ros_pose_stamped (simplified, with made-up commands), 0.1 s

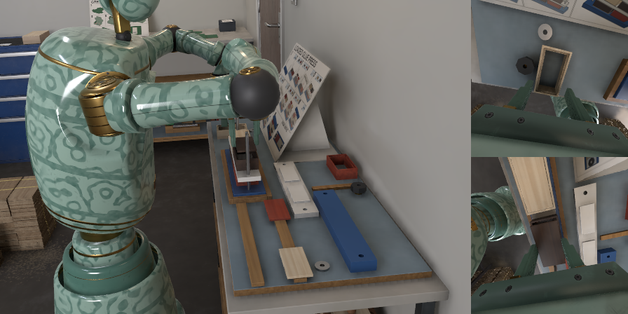R 406 -84 137, 0 1 -100, 100 -2 0, 47. L 382 286 74, 0 1 -100, -6 -100 -1, 63. Base. Camera 279 -1198 572, 8 92 -39, 99 -11 -5
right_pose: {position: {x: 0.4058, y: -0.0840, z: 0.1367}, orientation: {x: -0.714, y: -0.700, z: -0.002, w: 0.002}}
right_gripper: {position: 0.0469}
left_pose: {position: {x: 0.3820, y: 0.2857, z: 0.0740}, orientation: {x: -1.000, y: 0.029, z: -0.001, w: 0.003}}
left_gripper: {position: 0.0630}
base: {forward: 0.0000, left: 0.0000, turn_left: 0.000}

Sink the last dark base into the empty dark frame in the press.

right_pose: {position: {x: 0.4050, y: -0.0836, z: 0.1312}, orientation: {x: -0.714, y: -0.700, z: -0.002, w: 0.002}}
right_gripper: {position: 0.0399}
base: {forward: -0.0001, left: -0.0001, turn_left: 0.000}
